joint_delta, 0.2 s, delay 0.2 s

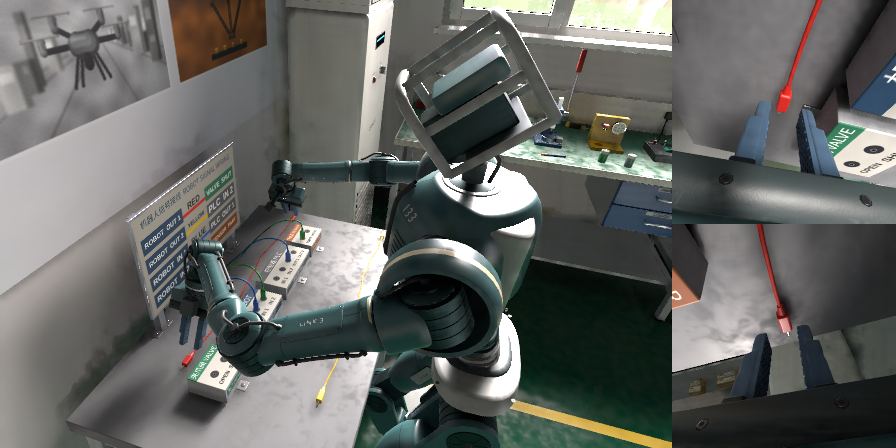R joints 56 44 -58 68 -140 93 -70, 551 -442 852, 5 -44 -90, 100 0 5, 26. L joints 65 13 -74 64 45 -104 136, 552 158 849, 5 42 -91, -100 1 -5, 26. Torso joints 409. Base. Camera 74 714 1624, 22 -81 -55, -95 -29 5

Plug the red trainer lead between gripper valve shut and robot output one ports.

R482487490442492439486500 L475507497472485542488500 B500500500
